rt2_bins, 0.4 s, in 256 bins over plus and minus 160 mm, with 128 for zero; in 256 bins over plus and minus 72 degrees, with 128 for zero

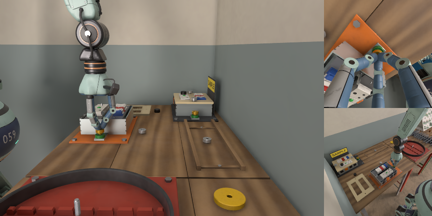R 337 -21 52, 0 1 -100, -98 -18 0, 0, tips 0 -9 147, 8 3 148, -5 4 148. Base. Camera 464 -718 271, 8 97 -24, 100 -8 0

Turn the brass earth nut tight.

0 127 128 136 128 128 132 255 128 128 128 128 128 128 128 128 128 128 128 128
